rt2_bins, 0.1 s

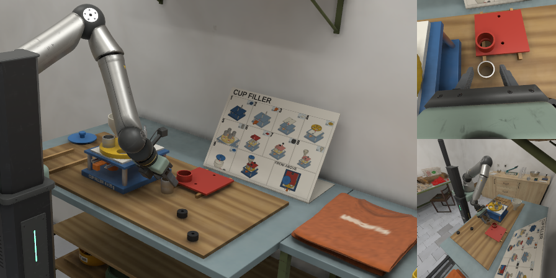R -196 -462 859, 0 -65 -76, -100 -1 0, 60. Base. Camera -1266 688 1590, 58 -73 -35, -77 -64 5

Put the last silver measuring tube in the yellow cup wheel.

0 128 127 124 128 128 128 116 128 128 128
